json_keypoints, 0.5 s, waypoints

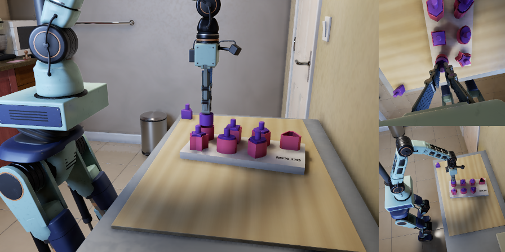R 455 72 991, -1 0 -100, 3 -100 0, 14. Base. Camera 592 -857 1251, -19 93 -33, 98 20 -1
{"arm": {"points": [456.3, 72.1, 1111.5, 454.9, 89.3, 991.5, 455.8, 55.0, 991.5]}, "base": [0.0, 0.0, 0.000]}

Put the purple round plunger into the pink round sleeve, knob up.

{"arm": {"points": [456.1, 72.1, 1095.1, 454.9, 82.1, 975.1, 455.5, 62.1, 975.1]}, "base": [-0.1, 0.0, 0.000]}
